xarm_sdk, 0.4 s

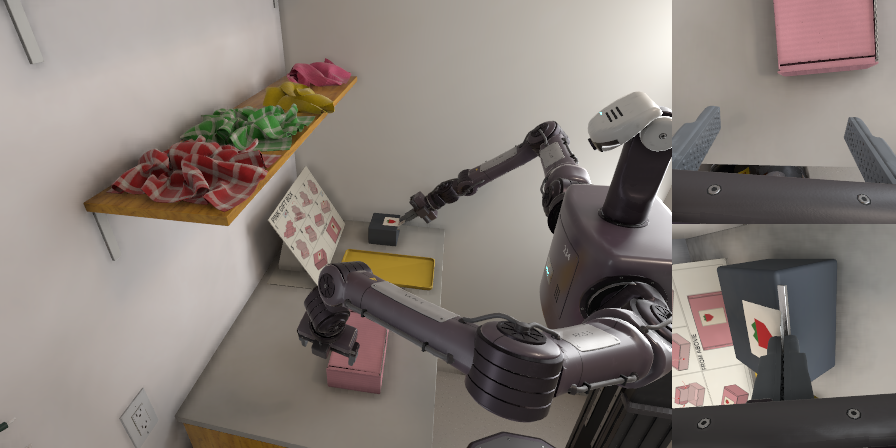R 502 -606 87, 76 -1 -64, -64 1 -76, 0. L 594 170 211, 13 -35 -93, -97 13 -19, 100. Base. Camera 403 752 911, 22 -82 -53, -97 -23 -5
right.set_servo_cartesian([502.4, -605.9, 87.4, -130.1, 0.0, -91.1])
right.set_gripper_position(1)
left.set_servo_cartesian([594.3, 169.7, 211.5, -168.6, -18.7, -101.4])
left.set_gripper_position(770)
base.move(0.0, 0.0, 0.0)

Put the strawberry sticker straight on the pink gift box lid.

right.set_servo_cartesian([515.8, -606.2, 110.1, -130.8, 0.1, -91.2])
right.set_gripper_position(3)
left.set_servo_cartesian([594.4, 169.2, 211.7, -168.6, -18.7, -101.4])
base.move(-0.2, 0.0, 0.0)
